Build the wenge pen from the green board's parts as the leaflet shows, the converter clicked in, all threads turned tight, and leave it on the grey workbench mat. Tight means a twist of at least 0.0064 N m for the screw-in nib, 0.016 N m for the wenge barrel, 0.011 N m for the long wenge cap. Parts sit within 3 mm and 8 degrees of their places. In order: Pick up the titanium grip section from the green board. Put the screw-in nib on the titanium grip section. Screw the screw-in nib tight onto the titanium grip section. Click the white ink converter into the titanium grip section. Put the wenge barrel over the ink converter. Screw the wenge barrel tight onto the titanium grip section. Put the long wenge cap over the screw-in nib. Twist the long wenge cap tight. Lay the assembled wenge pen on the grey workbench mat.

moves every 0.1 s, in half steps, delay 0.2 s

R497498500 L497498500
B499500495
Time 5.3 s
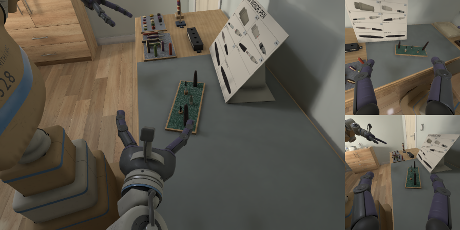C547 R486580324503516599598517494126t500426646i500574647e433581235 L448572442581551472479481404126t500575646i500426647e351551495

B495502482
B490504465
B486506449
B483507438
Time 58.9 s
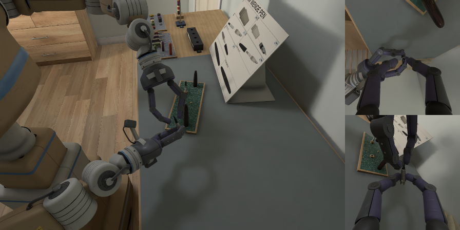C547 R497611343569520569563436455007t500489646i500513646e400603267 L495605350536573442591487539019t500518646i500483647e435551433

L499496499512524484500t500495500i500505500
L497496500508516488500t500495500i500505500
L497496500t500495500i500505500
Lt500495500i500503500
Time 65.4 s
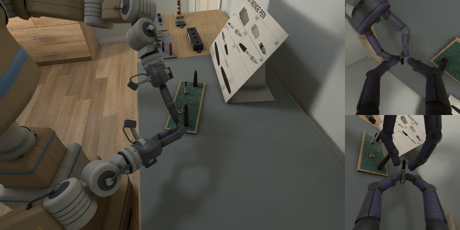C547 R497611343569520569563436455006t500489646i500513646e400603267 L496605349534574442470567568021t500519646i500481646e434562427

L497498500462418565500
L497498500463418564500
L496498502462416565500
L496498502461414564500
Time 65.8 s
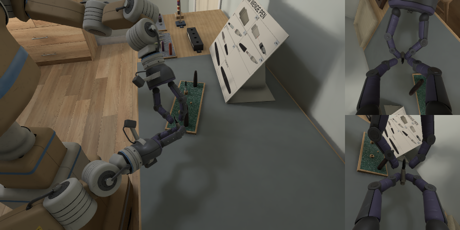C547 R497611343569520569563436455006t500489646i500513646e400603267 L496605349534574442415550515021t500519646i500481646e433566424

L497496500461414564500
L497496500463420561500
L497498500476448541500
L496498502491480516500
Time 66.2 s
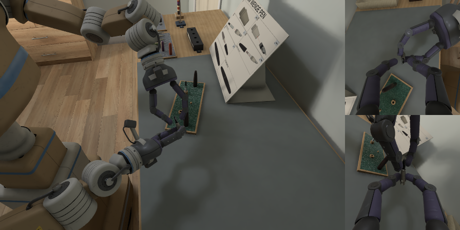C547 R497611343569520569563436455006t500489646i500513646e400603267 L496605349534574442412504453021t500519646i500481646e432570420

hold
hold
hold
hold
L496492502500496500500t500496500i500505500
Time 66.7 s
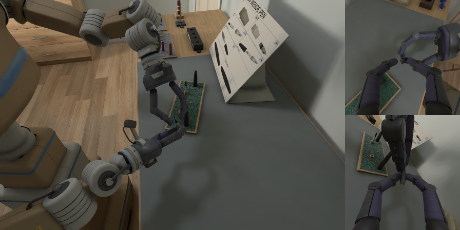C547 R497611343569520569563436455006t500489646i500513646e400603267 L496605349534574442417495445021t500519646i500481646e432571420

L493490502500494500500
Lt500496500
L496496502501498501500t500496500i500505500
Lt500496500i500505500
L497496500t500496500i500505500
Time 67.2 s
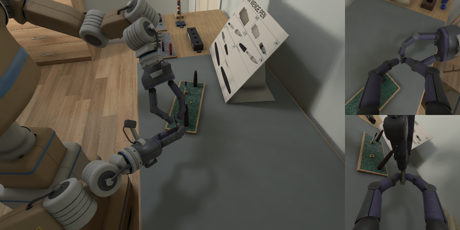C547 R497611343569520569563436455006t500489646i500513646e400603267 L495604349535574443418495443012t500515646i500486646e431571420

Lt500496500i500505500
L497496500500502497500t500496500i500505500
Lt500500499i500502499
L496498502503506494500t500497499i500507497
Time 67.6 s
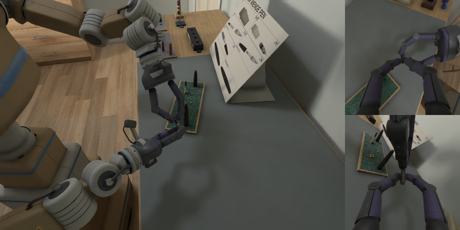C547 R497611343569520569563436455006t500489646i500513646e400603267 L495604349535575444418495442003t500510646i500490647e432571419

L496498502516534474500t500494497i500511494
L496496502530564452500t500492496i500512494
L496496502540582439500
L497496503541586437500t500492497i500512495
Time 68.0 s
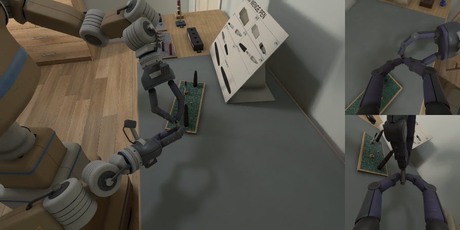C547 R497612343569520570563436455006t500489646i500513646e400603267 L495604349536574444410510457001t500510646i500492646e432570421

L497496503539586436500e511470518
L497498503539584436500
L496496502539584436500
L496496502541584437500
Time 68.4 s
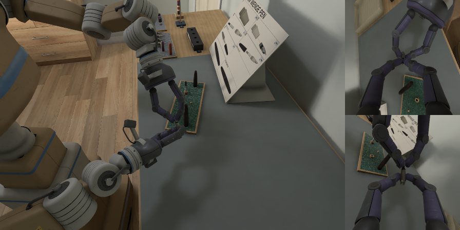C547 R497611343569520569563436455007t500489646i500513646e400603267 L495604349535575444419555522000t500509645i500492646e434565425

L497496503541584437500
L497496500539584436500
L497496500541586434500
L497496503541584437500
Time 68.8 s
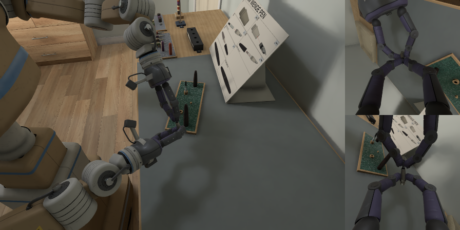C547 R497611343569520569563436455007t500489646i500513646e400603267 L495604349536575444479565573000t500509646i500492646e435560428

L497496503541586437500
L497496500539586436500
L497496500541586434500
L496496502541586434500
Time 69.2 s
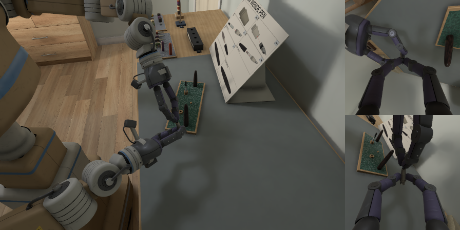C547 R497611343569520569563436455007t500489646i500513646e400603267 L495604349535575444551535579000t500509646i500492646e435555430

L496496502541586434500
L497496500539586436500
L499496501541584437500
L499496501541586434500
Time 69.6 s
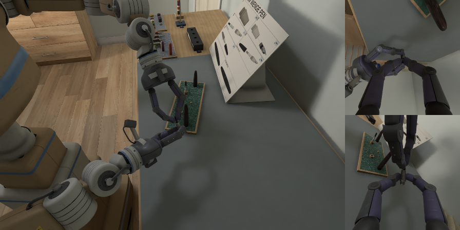C547 R497611343569520569563436455007t500489646i500513646e400603267 L495604349536575444592482535000t500509645i500492646e436550431

L497496500541586434500e497464497
L496496502541586434500
L496496502539586436500
L496496502541586437500
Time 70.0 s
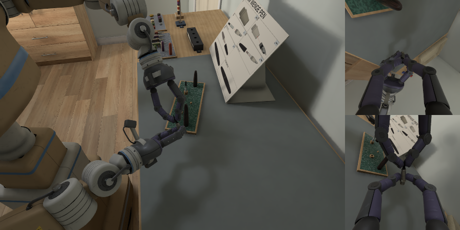C547 R497611343569520569563436455006t500489646i500513646e400603267 L495604349536575444574441468000t500509645i500492646e436542431

L499496501541586434500
L499496501541586434500
L497496500539584436500
L496496502539584436500
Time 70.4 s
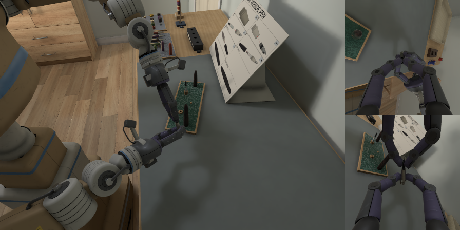C547 R497611343569520570563436455006t500489646i500513646e400603267 L495604349536575444509437423000t500509645i500492646e435536430

L496496502539584436500
L496496502541584437500
L497496500542586436500
L497496503538580440500
